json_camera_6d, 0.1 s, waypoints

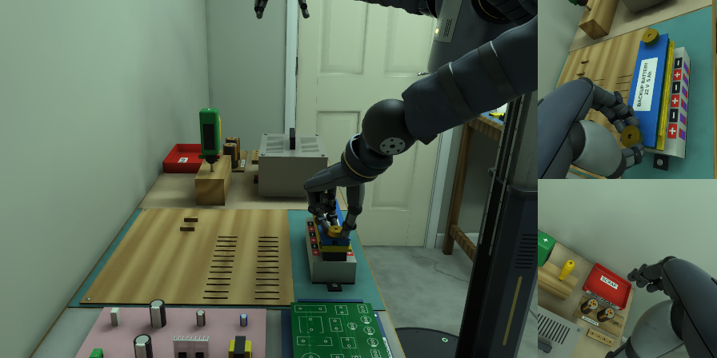R 35 -422 1105, -1 94 35, -100 -3 6, 96, tips 15 -12 123, 21 106 124, 4 106 125, -13 107 122, -28 104 102. L 113 81 724, 0 94 35, 56 29 -78, 19, tips 16 -30 124, 24 -63 125, 6 -64 125, -10 -42 56, -22 -42 51. Base. Camera 430, 1 -94 -35
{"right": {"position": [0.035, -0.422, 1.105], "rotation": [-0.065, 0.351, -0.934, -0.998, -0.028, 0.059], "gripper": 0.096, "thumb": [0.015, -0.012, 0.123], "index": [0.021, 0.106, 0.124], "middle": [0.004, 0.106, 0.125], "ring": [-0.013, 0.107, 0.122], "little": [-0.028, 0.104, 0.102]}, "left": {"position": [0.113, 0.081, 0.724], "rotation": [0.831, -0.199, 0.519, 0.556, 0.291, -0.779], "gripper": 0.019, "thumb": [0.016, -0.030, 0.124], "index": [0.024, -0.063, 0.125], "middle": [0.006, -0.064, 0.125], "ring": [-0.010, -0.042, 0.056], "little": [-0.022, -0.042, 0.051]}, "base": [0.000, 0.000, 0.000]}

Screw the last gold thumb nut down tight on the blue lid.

{"right": {"position": [0.035, -0.421, 1.104], "rotation": [-0.065, 0.351, -0.934, -0.998, -0.028, 0.059], "gripper": 0.096, "thumb": [0.015, -0.012, 0.123], "index": [0.021, 0.106, 0.124], "middle": [0.004, 0.106, 0.125], "ring": [-0.013, 0.107, 0.122], "little": [-0.028, 0.104, 0.102]}, "left": {"position": [0.114, 0.081, 0.724], "rotation": [0.991, -0.046, 0.123, 0.132, 0.348, -0.928], "gripper": 0.004, "thumb": [0.015, -0.040, 0.121], "index": [0.023, -0.058, 0.123], "middle": [0.006, -0.061, 0.124], "ring": [-0.011, -0.044, 0.055], "little": [-0.022, -0.041, 0.051]}, "base": [0.000, 0.000, 0.001]}
